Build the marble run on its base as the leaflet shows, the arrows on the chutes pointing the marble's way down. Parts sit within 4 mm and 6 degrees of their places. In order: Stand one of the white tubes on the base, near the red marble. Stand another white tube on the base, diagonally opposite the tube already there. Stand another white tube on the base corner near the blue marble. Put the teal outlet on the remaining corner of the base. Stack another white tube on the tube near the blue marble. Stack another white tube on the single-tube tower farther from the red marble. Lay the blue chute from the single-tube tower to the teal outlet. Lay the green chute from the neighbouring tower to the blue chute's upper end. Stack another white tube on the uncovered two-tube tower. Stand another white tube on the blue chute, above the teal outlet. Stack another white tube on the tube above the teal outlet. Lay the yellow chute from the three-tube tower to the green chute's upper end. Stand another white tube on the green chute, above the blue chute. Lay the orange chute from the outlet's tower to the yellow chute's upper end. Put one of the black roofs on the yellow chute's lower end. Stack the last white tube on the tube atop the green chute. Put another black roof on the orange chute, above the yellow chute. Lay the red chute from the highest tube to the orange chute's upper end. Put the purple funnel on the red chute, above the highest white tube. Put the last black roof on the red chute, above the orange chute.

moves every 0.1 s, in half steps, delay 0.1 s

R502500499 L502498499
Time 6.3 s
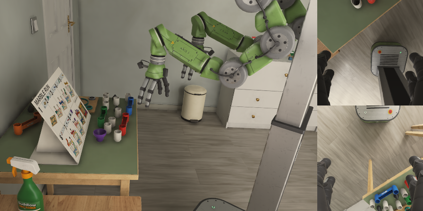C525 R554605589500600500444500417126t518426647i518574647m482574647r482426647e627561572 L506613521500600500556500583126t518574647i518426647m482426647r482574647e574570490

R504506509t500506500i500494500m500494500r500506500 L498502490
R509516524t500512500i500489500m500489500r500511500 L492506475
R518534551t500511500i500489500m500489500r500511500 L484512448
R527554580t500509499i500489499m500489499r500510499 L474518417
R534568599t500506500i500489500m500489500r500511500 L474522393
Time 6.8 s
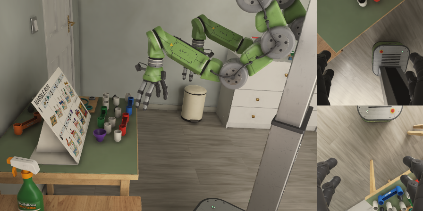C525 R556610596500600500444500417108t518438647i518562647m482562647r482438647e627562572 L503615514500600500556500583126t518574647i518426647m482426647r482574647e574571490

R537572606t500505500i500489500m500489500r500511500 L479520381
R540574607t500505500i500488500m500488500r500512500e498514505 L491518374e503520496
R544574607t500507500i500489500m500489500r500511500e498500505 L499516372e503520496
R558572599t500508500i500489500m500489500r500511500e497494508 L511512373e503518496
R575568588t500509500i500488500m500488500r500512500 L522508374
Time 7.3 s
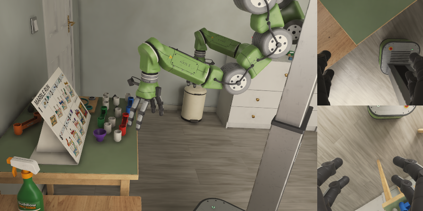C525 R565627621500600499444499417084t518447647i518546647m482546647r482453647e626567575 L499620486500600501556499583126t518574647i518426647m482426647r482574647e574575488

R588564573t500509500i500488500m500488500r500512500 L543504380
R592558563t500509500i500488500m500488500r500512500 L566500391
R578546547t500508500i500495500m500495500r500505500 L588494405
R555530532t500511500i500495500m500495500r500505500 L601490419
R530516517t500512500i500496500m500496500r500504500 L600488430
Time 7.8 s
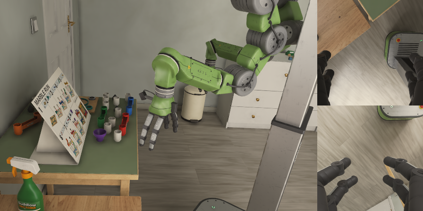C525 R586644640500600499444499417053t518462647i518531647m482531647r482469647e628569576 L514621455499600501556499583126t518574647i518426647m482426647r482574647e579577490

Rt500504499i500492498m500492498r500508498 L593490440
R503500501t500514496i500476492m500476492r500524492 L574492451
Rt500501500i500499500m500499500r500502500 L551494467
Rt500511498i500490497m500490497r500510497 L527496483
Rt500497502i500512504m500512504r500488504
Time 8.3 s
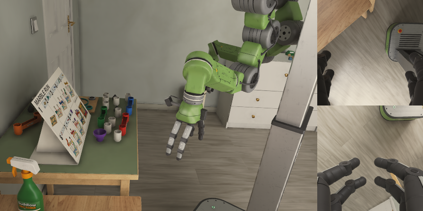C525 R588645641500600500444500417026t518475645i518517644m482517644r482483644e628570576 L533619443499600501556500583126t518574647i518426647m482426647r482574647e584576496

hold
L502500499
hold
Ri500502500m500502500
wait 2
B501497504
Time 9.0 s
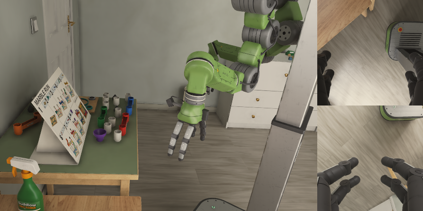C525 R588645641500600500444500417037t518473647i518527647m482527647r482474647e628570576 L533619443500600500556500583126t518574647i518426647m482426647r482574647e584576497

B502492511
B504487519
B505482526
B507476533
B509471540
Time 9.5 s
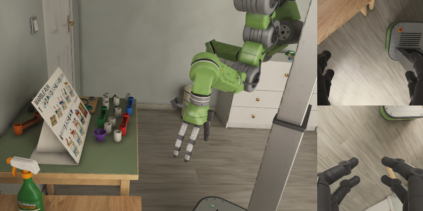C525 R584645643500600500448500414038t518473647i518527647m482527647r482473647e627570581 L538619443500600500552500585126t518574647i518426647m482426647r482574647e587576500

B511467546
B512463553
B514458559
B515454565
L500498502 B517451569
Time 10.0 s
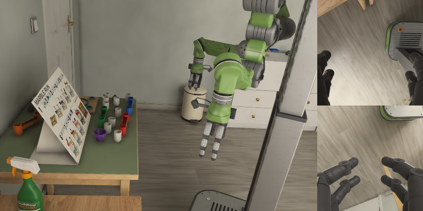C525 R568645653500600500464500407038t518473647i518527647m482527647r482473647e620570599 L557619448500600500536500593126t518574647i518426647m482426647r482574647e595576512

B518448574
B520445578
B520443582
B521441585
B522440587
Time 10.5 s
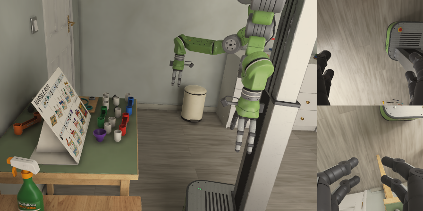C525 R539645663500600500490500401038t518473647i518527647m482527647r482473647e604570624 L584619462500600500510500599126t518574647i518426647m482426647r482574647e603576533

B523439588
B523438589
B522438589
B522438589
B522439588
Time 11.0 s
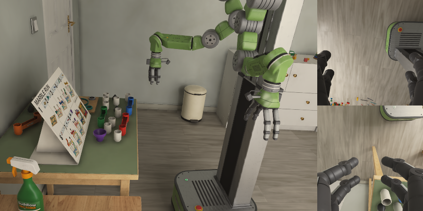C525 R507645664500600500518500402038t518473647i518527647m482527647r482473647e578570647 L606619483500600500482500598126t518574647i518426647m482426647r482574647e605576560

B522440586
B521441584
B520443581
B519446578
B518449573
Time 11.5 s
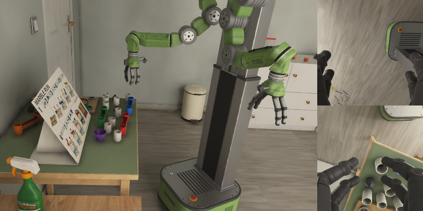C525 R471645653500600500550500413038t518473647i518527647m482527647r482473647e546570660 L624619516500600500450500587126t518574647i518426647m482426647r482574647e598576585

B517452569
B515455564
B514459559
B512463552
B510468545
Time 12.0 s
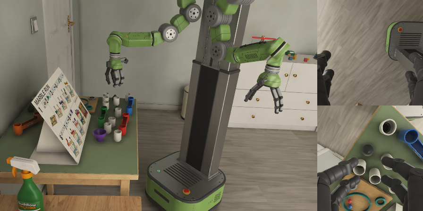C525 R450645640500600500567500426038t518473647i518527647m482527647r482473647e520570663 L629619540500600500433500574126t518574647i518426647m482426647r482574647e588576603

B508472539
B507477532
B505482525
B503488517
B502494510
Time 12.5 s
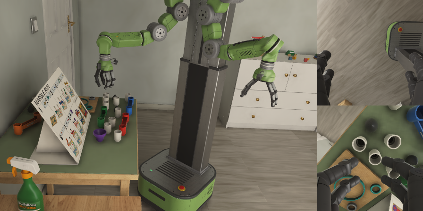C525 R437645628500600500578500437038t518473647i518527647m482527647r482473647e505570662 L630618556500600500422500563126t518574647i518426647m482426647r482574647e581576612

hold
hold
hold
hold
hold
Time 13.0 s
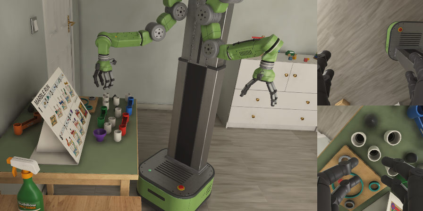C525 R437645626500600500579500439038t518473647i518527647m482527647r482473647e503570662 L631619558500600500421500561126t518574647i518426647m482426647r482574647e580576613

hold
R497506511500510500500t500496500i500504500m500504500r500496500
R497512520500522500500
R498514524500544500500
R499514526500564500500
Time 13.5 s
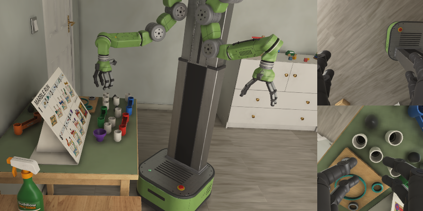C525 R436646628500600500576500435041t518471647i518529647m482529647r482472647e504570662 L630619558500600500421500561126t518574647i518426647m482426647r482574647e580576613

R496514525500576500500
R497514523500578500500
R496512521500578500500
R496512521500578500500
R497512523500578500500
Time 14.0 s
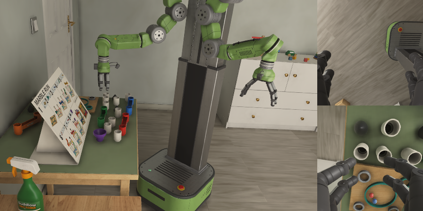C525 R435650634501600500520500402045t518469647i518531647m482531647r482470647e505573663 L630619558500600500421500561126t518574647i518426647m482426647r482574647e580576613

R498512522501576502500
R497514523501574502500
R496514525500568500500
R498514524500550500500
R498512522500530500500
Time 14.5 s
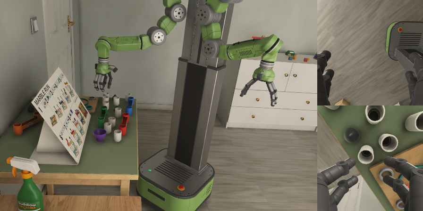C525 R434653639500600500461500408045t518469647i518531647m482531647r482470647e505576663 L630619558500600500421500561126t518574647i518426647m482426647r482574647e580576613

R498508513500512500500
R498502505500504500500
hold
hold
hold
R504520500e500500500
